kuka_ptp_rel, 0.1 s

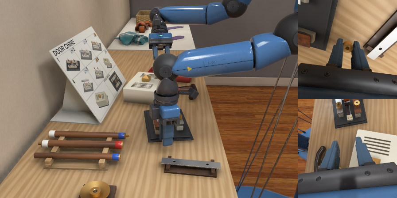R joints 22 18 69 41 -106 68, 496 -233 157, -6 70 -71, 100 9 0, 36. L joints -8 13 66 0 -80 22, 500 159 42, 0 0 -100, -25 97 0, 22. Torso joints 840. Base. Camera 545 879 509, 1 -91 -42, -100 0 -1

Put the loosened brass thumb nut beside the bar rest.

R: PTP_REL {A1 -0.01, A2 -0.06, A3 0.12, A4 0.01, A5 -0.03, A6 0.04}
L: PTP_REL {A1 0.05, A2 0.61, A3 -2.49, A4 0.01, A5 1.81, A6 -1.05}
L: GRIP(0.0)
